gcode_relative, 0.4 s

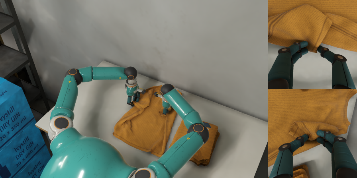R 649 6 36, 33 15 -93, 93 12 35, 23, tips 0 -20 146, 12 20 146, -12 20 146. L 589 209 18, 5 1 -100, -99 -12 -6, 23, tips 0 21 145, 12 -20 146, -12 -19 147. Camera -362 -589 1327, 55 46 -70, 60 -80 -5

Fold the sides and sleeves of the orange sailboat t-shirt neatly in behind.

T1 G91 G1 X-5.1 Y-0.9 Z-1.3 A0.0 B0.0 C0.0 S8.0
T1 M100 (thumb) 0.0 6.2 0.0
T1 M100 (index) 0.0 -5.8 0.1
T1 M100 (middle) 0.0 -5.9 0.0
T2 G91 G1 X-4.6 Y-0.8 Z-0.2 A0.0 B0.0 C0.0 S8.9
T2 M100 (thumb) 0.0 -6.0 0.0
T2 M100 (index) 0.0 5.0 -0.1
T2 M100 (middle) 0.0 5.7 0.1
